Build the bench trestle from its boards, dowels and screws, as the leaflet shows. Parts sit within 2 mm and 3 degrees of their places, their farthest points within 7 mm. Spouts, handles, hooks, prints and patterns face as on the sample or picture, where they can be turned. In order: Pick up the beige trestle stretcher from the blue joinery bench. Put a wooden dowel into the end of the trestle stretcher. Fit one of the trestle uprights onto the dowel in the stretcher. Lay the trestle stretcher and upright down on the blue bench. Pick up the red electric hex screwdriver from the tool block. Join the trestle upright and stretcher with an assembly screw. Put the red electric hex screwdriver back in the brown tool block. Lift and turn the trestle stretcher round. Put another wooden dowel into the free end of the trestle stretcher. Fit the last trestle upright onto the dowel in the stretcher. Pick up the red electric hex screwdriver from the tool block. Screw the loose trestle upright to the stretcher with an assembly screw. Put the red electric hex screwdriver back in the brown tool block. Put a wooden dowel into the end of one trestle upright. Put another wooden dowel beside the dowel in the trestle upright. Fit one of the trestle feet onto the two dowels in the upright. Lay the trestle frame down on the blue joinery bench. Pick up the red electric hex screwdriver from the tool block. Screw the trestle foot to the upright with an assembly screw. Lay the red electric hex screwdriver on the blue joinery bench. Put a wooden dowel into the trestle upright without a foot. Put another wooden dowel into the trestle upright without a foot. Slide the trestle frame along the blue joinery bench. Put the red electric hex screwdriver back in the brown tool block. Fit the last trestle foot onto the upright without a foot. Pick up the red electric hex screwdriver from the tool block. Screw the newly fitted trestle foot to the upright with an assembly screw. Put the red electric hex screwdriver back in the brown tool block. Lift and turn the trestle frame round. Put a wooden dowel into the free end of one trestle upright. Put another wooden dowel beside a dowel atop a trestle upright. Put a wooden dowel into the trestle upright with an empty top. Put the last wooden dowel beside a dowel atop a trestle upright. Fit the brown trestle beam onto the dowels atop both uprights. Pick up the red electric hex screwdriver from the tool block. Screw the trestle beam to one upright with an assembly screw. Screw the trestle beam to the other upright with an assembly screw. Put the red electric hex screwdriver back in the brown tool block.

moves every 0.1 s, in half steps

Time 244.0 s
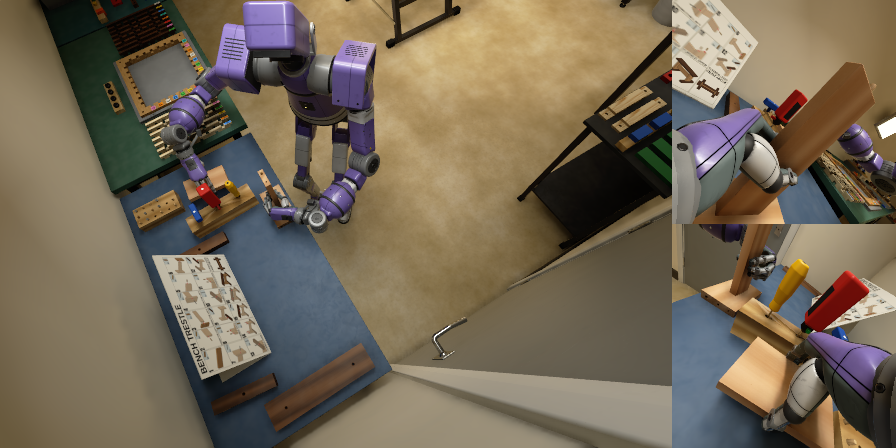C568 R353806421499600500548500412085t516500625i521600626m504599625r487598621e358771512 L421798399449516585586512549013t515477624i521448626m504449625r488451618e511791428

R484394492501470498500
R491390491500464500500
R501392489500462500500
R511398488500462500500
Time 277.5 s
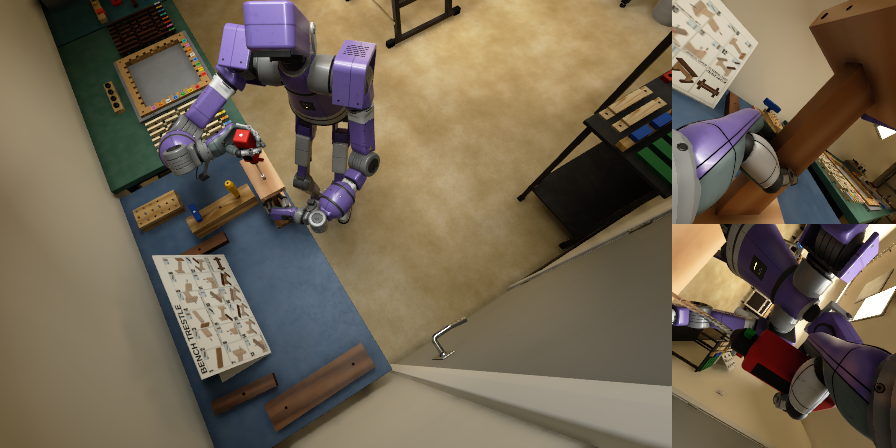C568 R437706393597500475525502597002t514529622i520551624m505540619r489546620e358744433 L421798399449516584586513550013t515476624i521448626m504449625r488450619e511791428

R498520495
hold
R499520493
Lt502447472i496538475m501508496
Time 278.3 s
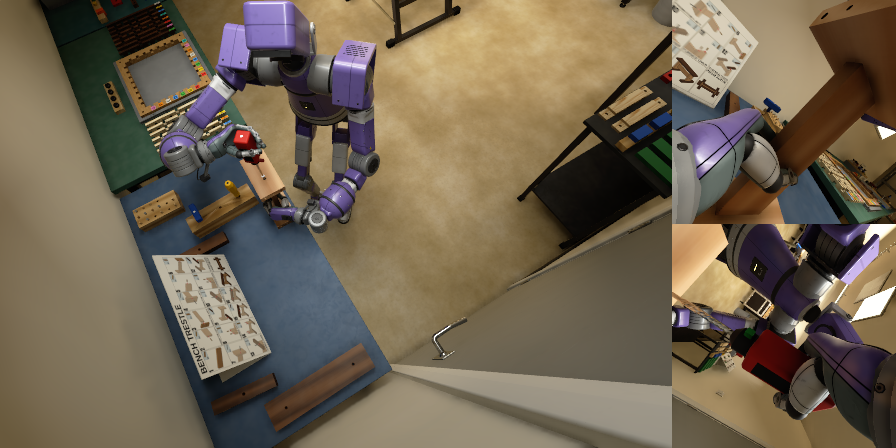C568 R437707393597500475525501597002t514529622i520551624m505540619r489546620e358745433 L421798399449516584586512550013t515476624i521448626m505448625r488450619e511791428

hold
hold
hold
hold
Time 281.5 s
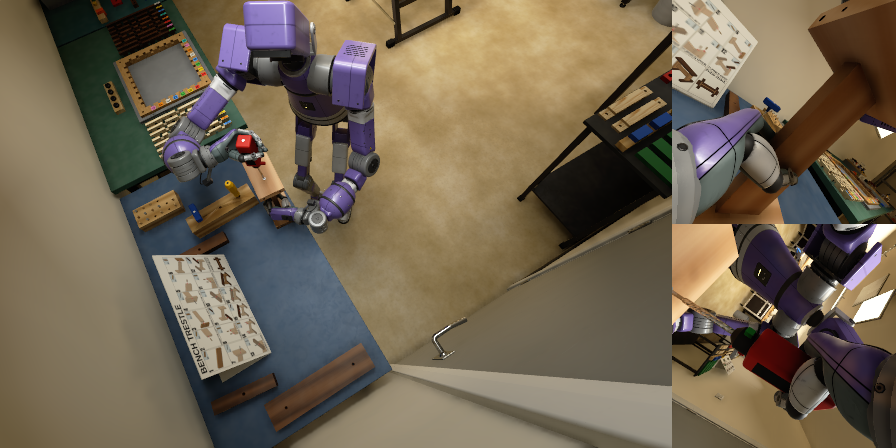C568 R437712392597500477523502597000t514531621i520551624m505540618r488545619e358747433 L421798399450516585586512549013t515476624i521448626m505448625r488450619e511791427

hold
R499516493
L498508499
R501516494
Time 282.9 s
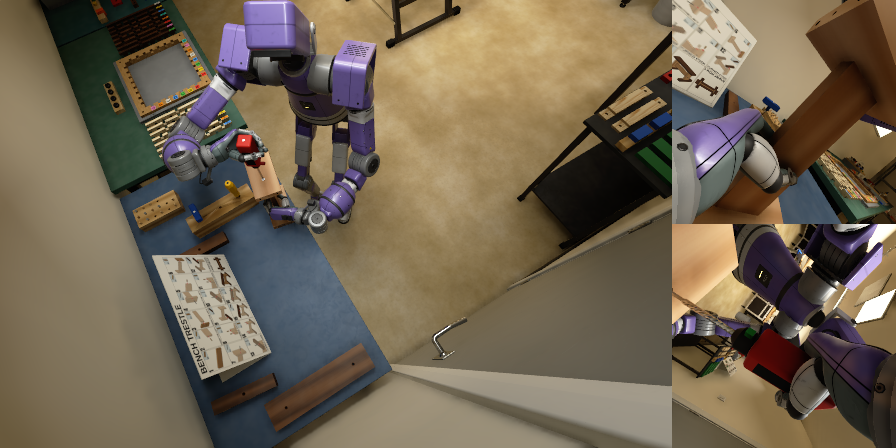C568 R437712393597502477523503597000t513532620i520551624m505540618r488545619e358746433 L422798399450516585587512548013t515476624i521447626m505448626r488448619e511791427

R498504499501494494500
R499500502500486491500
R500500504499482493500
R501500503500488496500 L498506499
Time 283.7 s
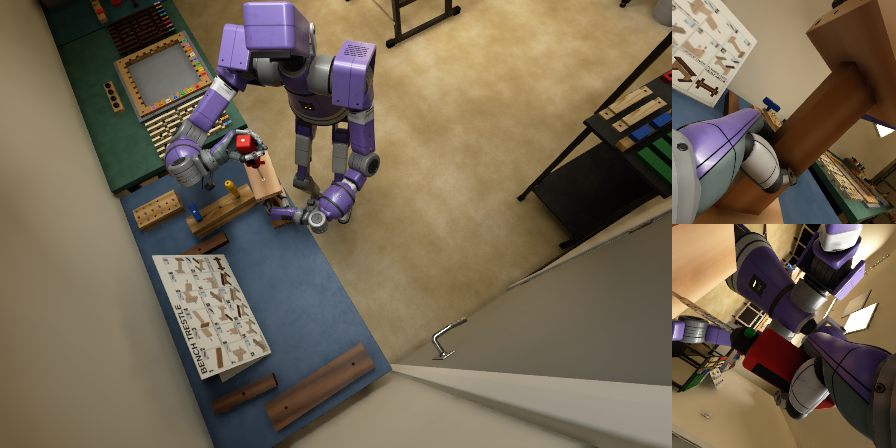C568 R436712394599500489511502599000t514532621i521551624m505540618r488545619e361746430 L421798399450517585587512548013t515476624i521448626m505448626r488448619e511791427

hold
R501484498t505533485i498475488m500501500r500498499
R498466499t504526490i498479491m500502502r500499500
R483456498501510498500t502521494i498482493m500504503r500500501
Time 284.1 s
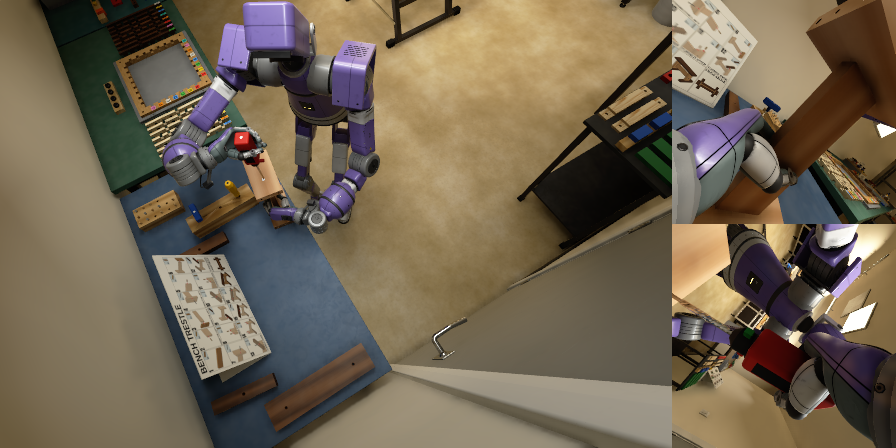C568 R436707394599500489511502599002t514531621i521554625m505541619r488546620e362744429 L421798399450516585586512549013t515476624i521447626m505448626r488449619e511791427

R462464495501520498500t502518496i498482493m500504503
R442484494501528498500t502516496i497482493m500504502
R431506493501532498500t502515496i495483493r500497498
R430524492502534501500t502515497
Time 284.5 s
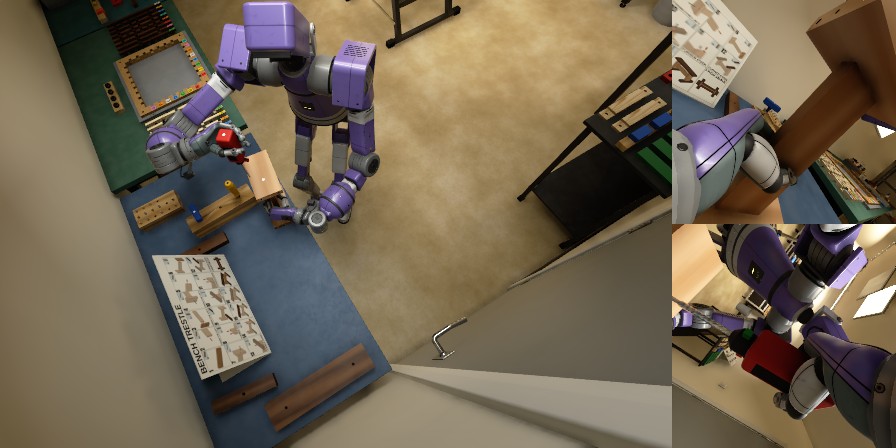C568 R423705392595499467533501595006t514529622i522555626m505546622r488547621e353743437 L421798399450516585586512549013t515476624i521447626m505448626r488449619e511791427

R430538492502536501500t502513498i498483494
R430552490500536500500t502512498m500501501r500499500 Lt505448473r501509495
R430564490500536500500i497484494e460514592
R432570491502534501500
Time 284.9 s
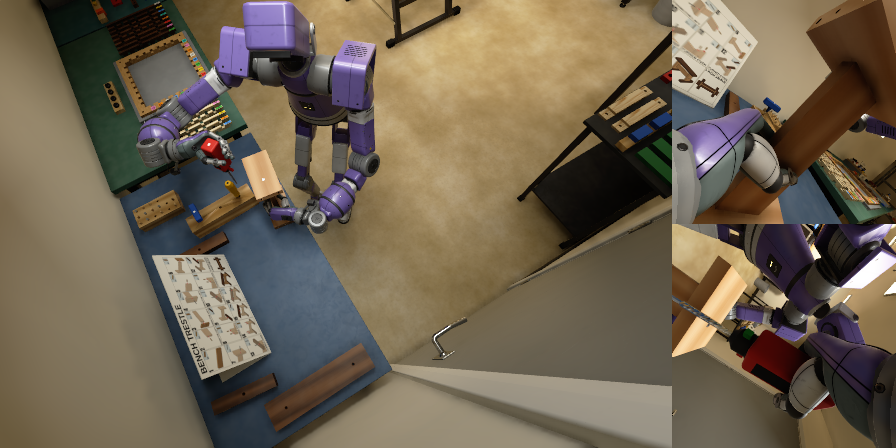C568 R408717389582499443557500582008t514528622i520557626m505546623r487548621e343747456 L421798399450516585586512549013t515476624i521447626m505448626r488449619e511791427

R432574491502534501500t502512498r501498499
R433578489502536501500i501484494
R435576490502534501500
R433580489501534503500r500499500
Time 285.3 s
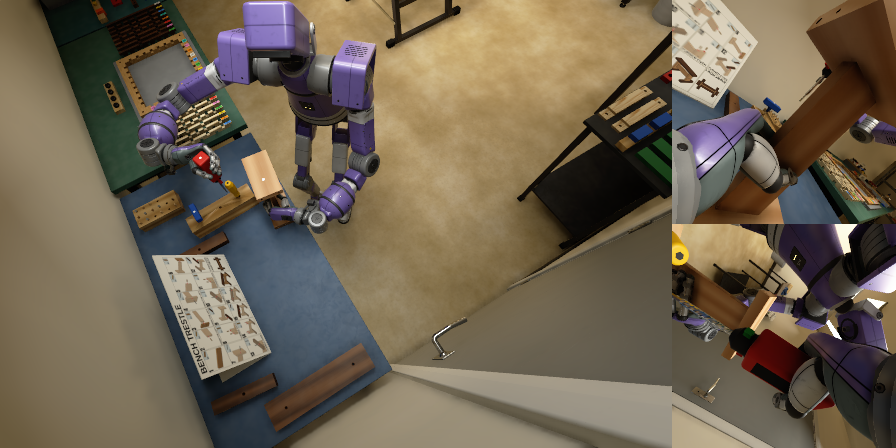C568 R393734386565499424576500565008t514528622i522555626m505547623r488548621e339749474 L421798399449516585586512549013t515476624i521447626m505448626r488449619e511791427

R433580489501534503500
R438578490502534501500
R438578490502534501500
R446570492502530501500
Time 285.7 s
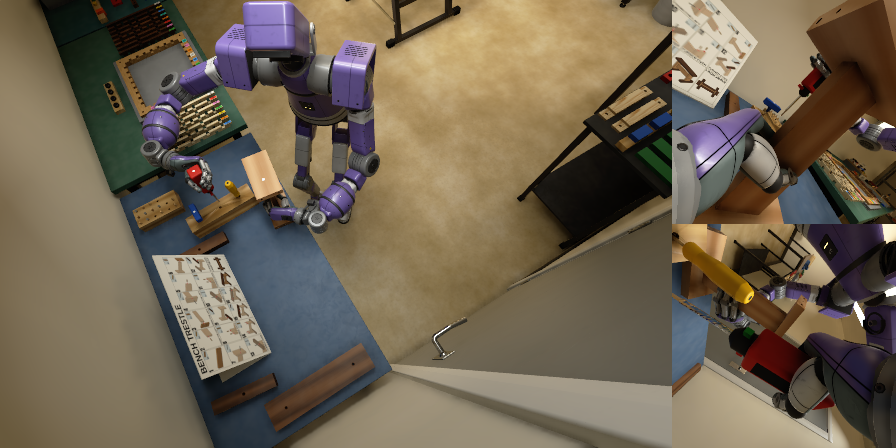C568 R378751383545500411589500545008t515528622i523555626m505547623r488548621e339750486 L421798399449516585586512549013t515476624i521447626m505448626r488449619e511791427

R459564492502524501500
R478556495502514501500
R492542498
R498524499
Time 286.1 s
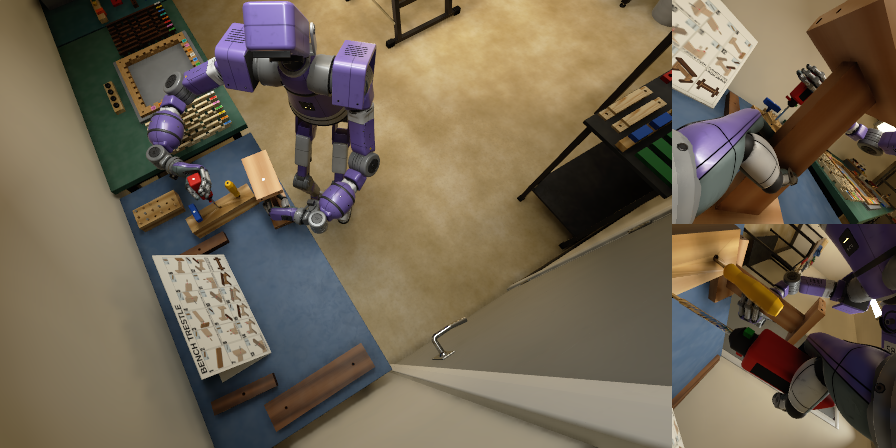C568 R373761382537500407593500537008t515528622i523555626m505547623r488548621e340753490 L421798399449516585586512549013t515476624i521447626m505448626r488449619e511791427

Rt500511498i497484495r501497498
hold
hold
R501506503504500500500i498481493r500501500
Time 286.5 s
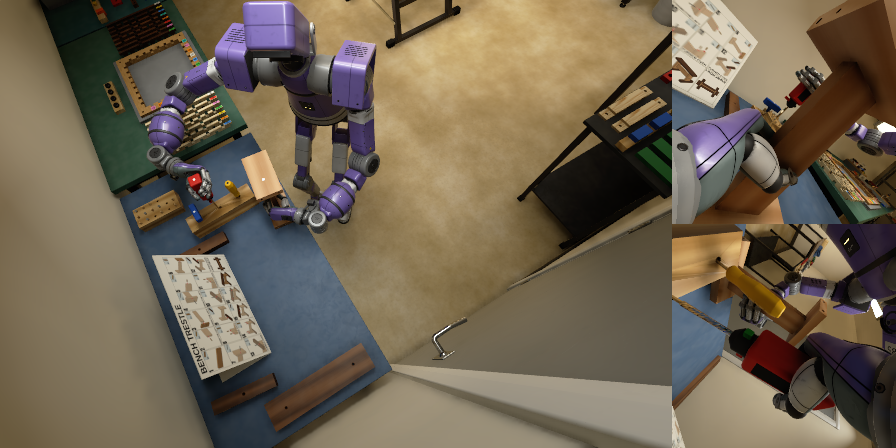C568 R374762382537500407593500537010t514528623i521559627m505547623r488547620e341753489 L421798399449516585586512549013t515476624i521447626m505448626r488449619e511791427

R503514504507500499500
R503520504
R502518501
R500512500
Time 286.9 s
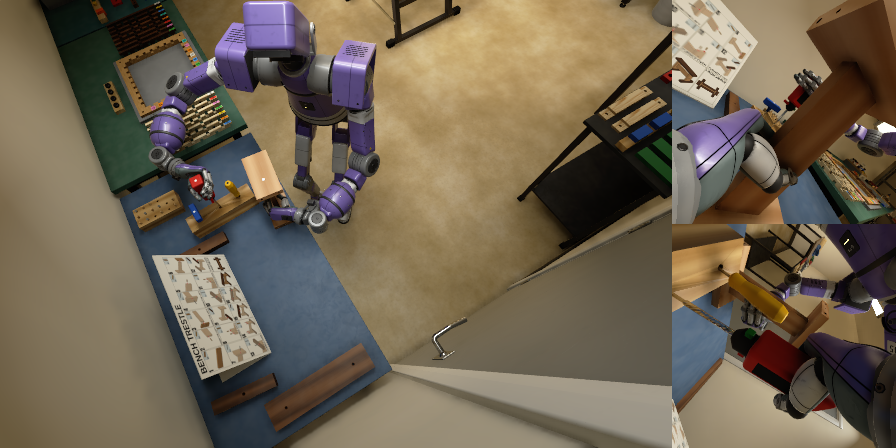C568 R374765383537502407593499537009t512528622i519557626m505547623r488548621e341754490 L421798399449516585586512549013t515476624i521447626m505448626r488449619e511791427

hold
hold
hold
hold
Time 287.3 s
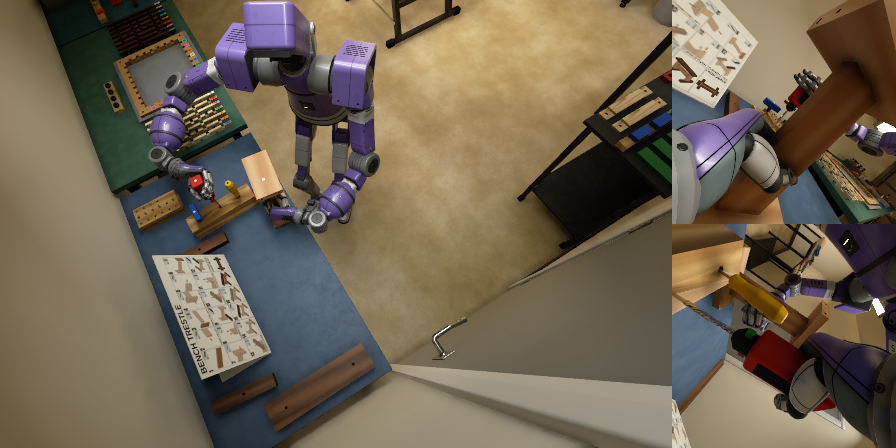C568 R374765383537504407593499537009t512528622i519557626m505547623r488548621e341753490 L421798399449516585586512549013t515476624i521447626m505448626r488449619e511791427

hold
R500500500
R500490500
R501484498
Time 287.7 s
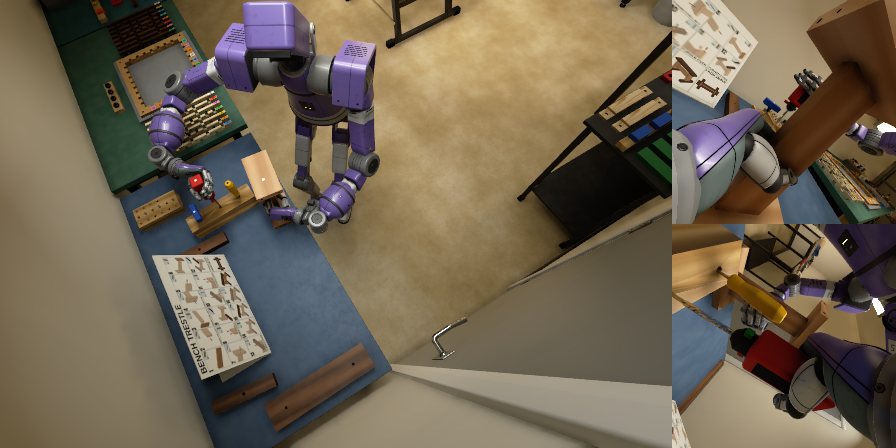C568 R374764383537504407593499537009t513528623i519557626m505547623r488548621e340753490 L421798399449516585586512549013t515476624i521448626m505448626r488449619e511791427

R501478498
R500486500
hold
hold
hold
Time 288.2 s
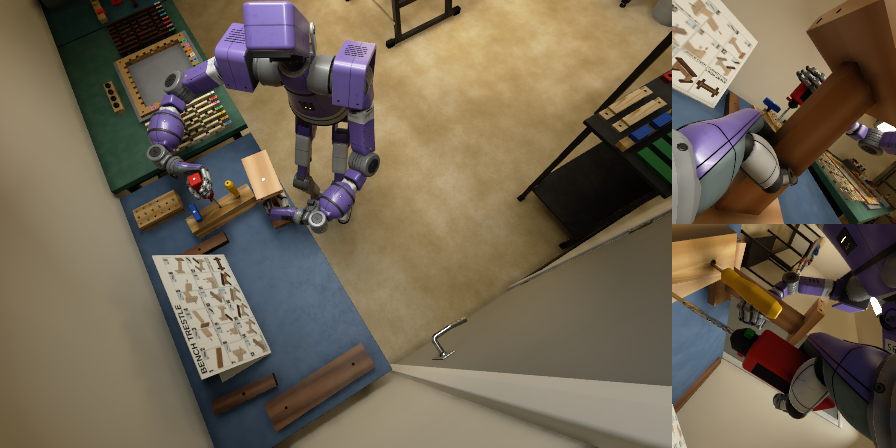C568 R374762383537502407593498537009t513528623i519557626m505547623r488548621e340752490 L421798399449516585586512549013t515476624i521447626m505448626r488449619e511791427

R500510500501500503500 Lt506448473i496539475m500510495
R500520500502500505500
R500522500
R500518500
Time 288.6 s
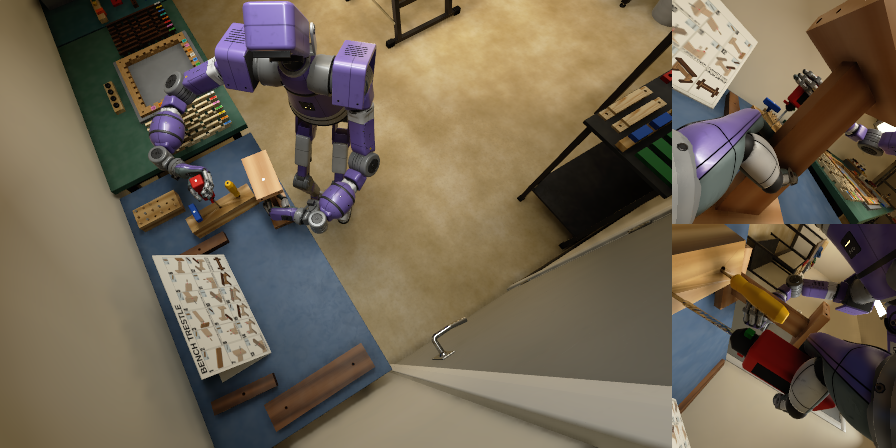C568 R374765383537503407593500537009t513528623i519557626m505547623r488548621e341753490 L421798399449516585586513549013t515476624i521447626m505448626r488449619e511791427

R500512500502500501500
hold
hold
R500516500
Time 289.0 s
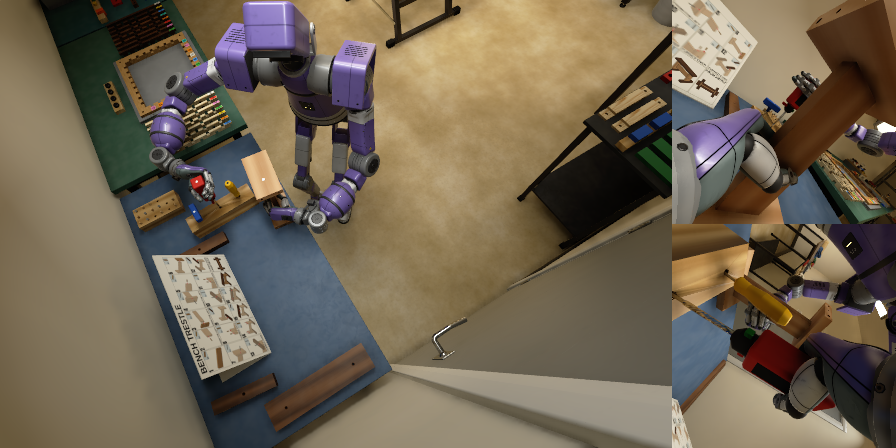C568 R374766383537504407593500537009t513528623i519557626m505547623r488548621e341754490 L421798399449516585586513549013t515476624i521447626m505448626r488449619e511791428

R500534500
R500548500t500511498
R500550500
R502546501
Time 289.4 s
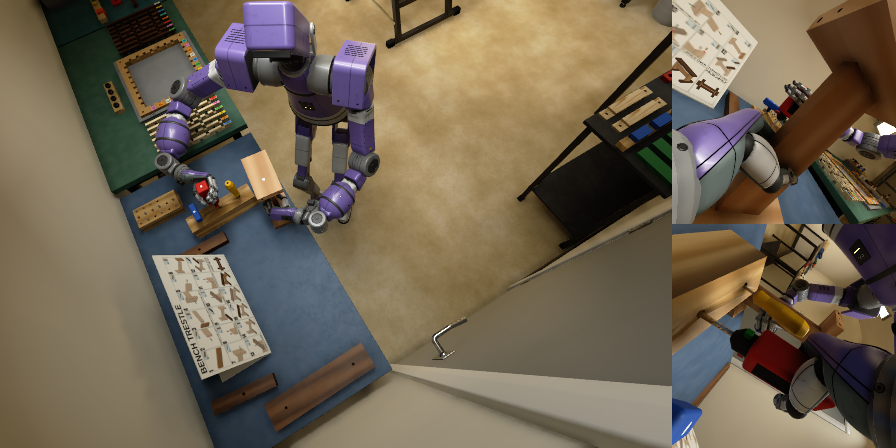C568 R374777383537504407593500537009t513528622i519557626m505547623r488548621e343758489 L421798399449516585586513549013t515476624i521447626m505448626r488449619e511791428

R500536500t500508499i501486496
R500520500t500503500i501495499
Rt500499500i499500500r500501500
Ri499499499m500502500r500502500
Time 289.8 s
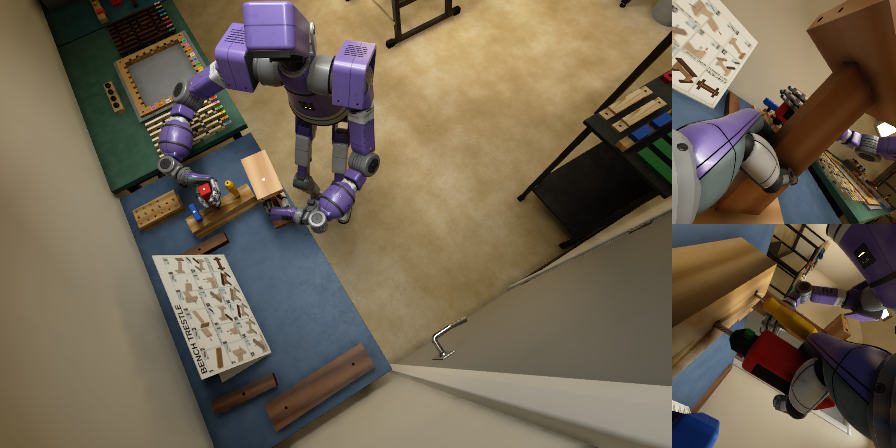C568 R374780383537504407593500537013t513526623i520561628m505547623r488549621e345761488 L421798399449516585586513549013t515476624i521447626m505448626r488449619e511791428

Rt500499500i499499499m500503500r500502500
Rt500498500i499500499m500504500r500503500
R500500500500500500500t500495500i499505499m500508501r500508500
Rt501488501i500514498m500520502r500516501
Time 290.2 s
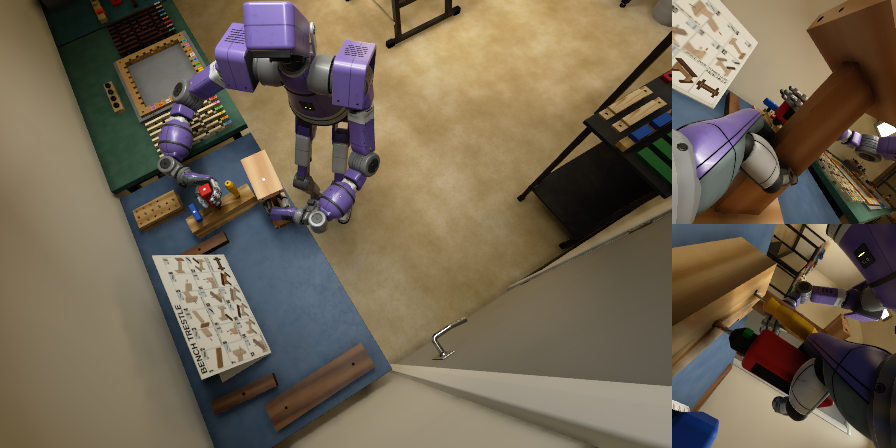C568 R374780383537503407593500537021t513522623i519563626m505553623r488555621e345761488 L421798399449516585586513549013t515476624i521447626m505448626r488449619e511791428

Rt502482501i501520498m500525502r500519501
Rt502482501i502518499m500526501r500520501
Rt501489500i502511500m499517500r499520500
Rt501497500m499509500
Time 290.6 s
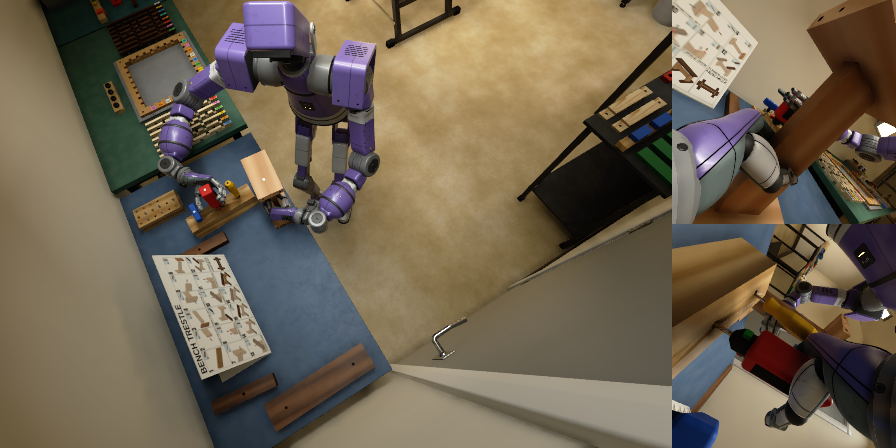C568 R374780383537504407593500537064t515504624i521584625m504582625r488580622e344761488 L421798399449516585586513549013t515476624i521447626m505448626r488450619e511791428

Rt500502500
Rt500504500r500502500
Rt500504500m500501500
Rt500503500
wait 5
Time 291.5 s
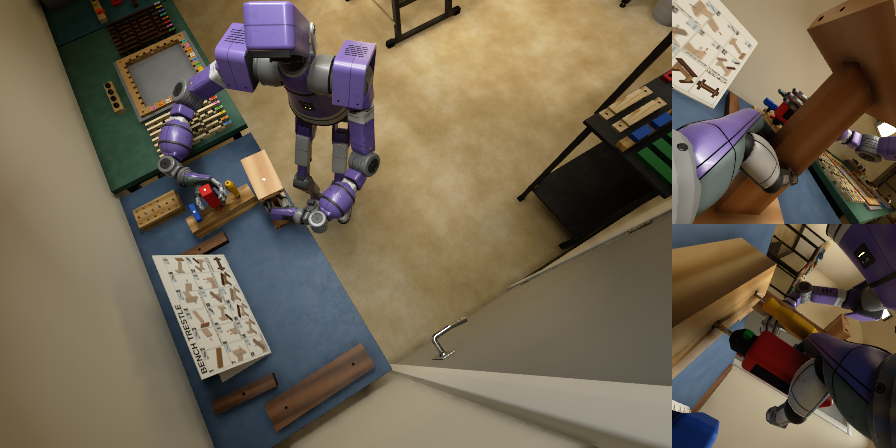C568 R374780383537504407593500537061t515509624i521584625m504584625r487585622e344761488 L421798399449516584586513549013t515476624i521447626m505448626r488450619e511791428

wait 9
Lt502471491i498521490m500505497r501504498
Lt500499500i500501500m500501500r500501500
Lt500501500i500499500m500499500r500499500
Lt500501499i500498500m500498500r500498500
Lt499501500i500498500m500497500r500497500
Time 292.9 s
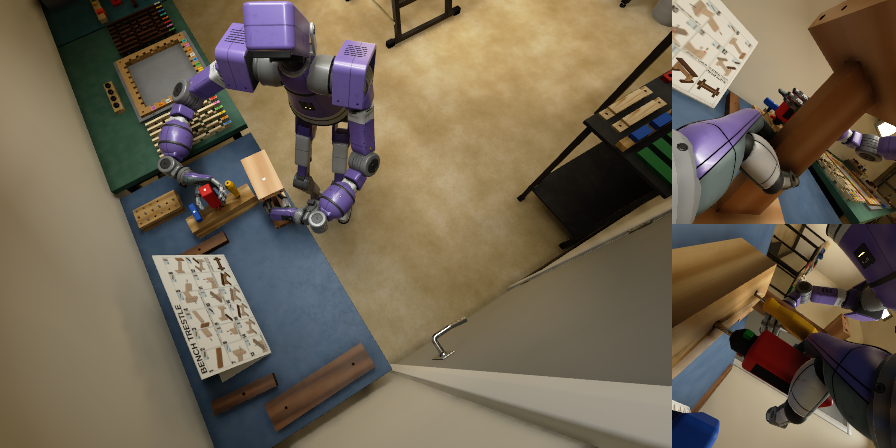C568 R374780383537504407593500537061t515509624i521584625m504584625r487585622e344761488 L421798399449516584586513549018t516479625i521445627m505447626r488448619e511791428

Lt499501500i500498500m500497500r500497500
Lt499503500i499489499m500489500r499490501
Lt500505499i500483499m500485499r499484502
Lt500508500i500481499m499483500r499480502
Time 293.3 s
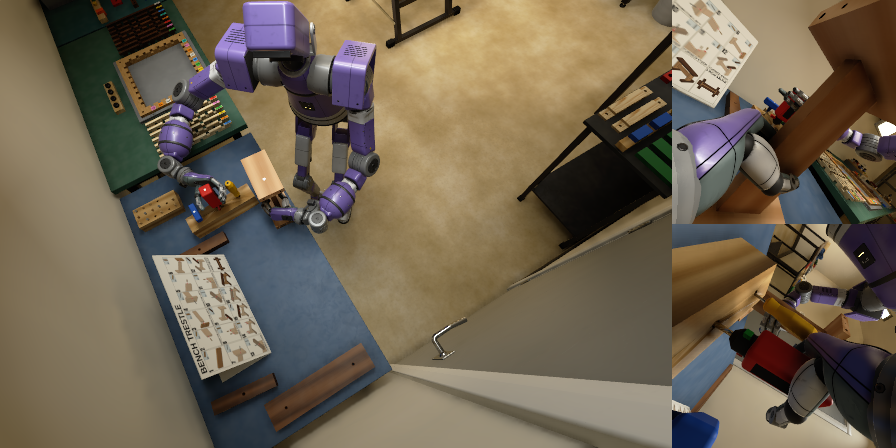C568 R374780383537504407593500537061t515509624i521584625m504584625r487585622e344761488 L421799399449517584586513549026t515481624i521439626m505440626r488441620e511791428

Lt500505500m499487500
Lt500501500r500492501
Lt500497500
Lt500496500
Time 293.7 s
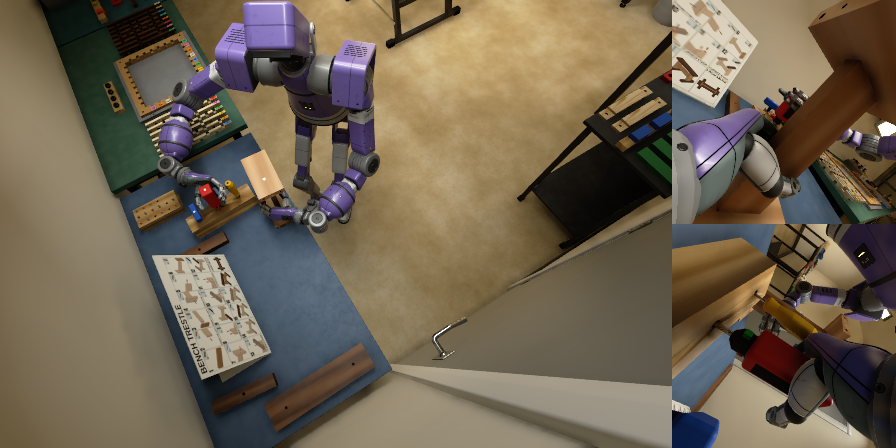C568 R374780383537504407593500537061t515509624i521584625m504584625r487585622e344761488 L421799399449517584586513549046t515484624i521423625m504424625r487424622e511791428

Lr500499500
hold
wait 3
L512496482
L522492462
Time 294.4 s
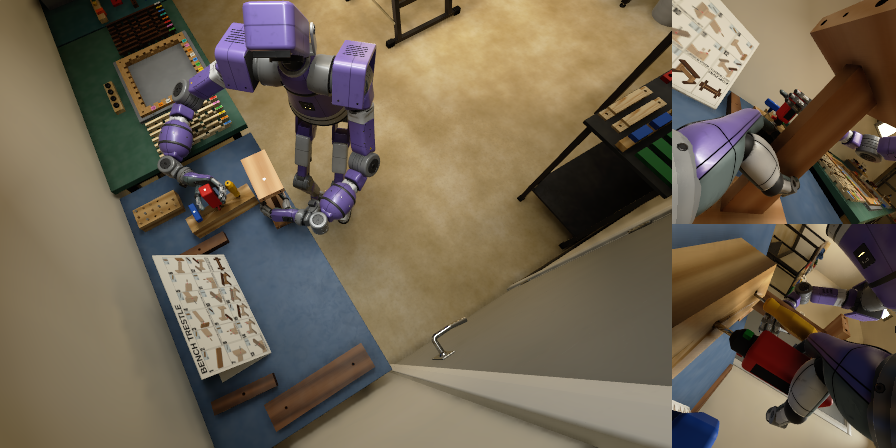C568 R374780383537504407593500537061t515509624i521584625m504584625r487585622e344761488 L423798396449517584586513550044t515483624i521423625m504424625r487423622e511791427

L533490447
L535488442498500499500t500503500i500497500m500497500r500497500
L536486449491498495500t500509500i500492500m500492500r500492500
L529488466481494490500t500514500i500487500m500487500r500487500
